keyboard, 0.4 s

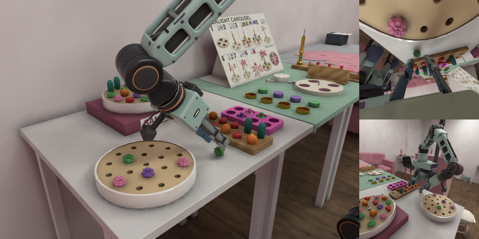R 76 321 598, 52 72 46, -66 1 75, 37. Camera 377, -1 41 91, 100 2 0

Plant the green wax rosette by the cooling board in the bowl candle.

> f2 w1
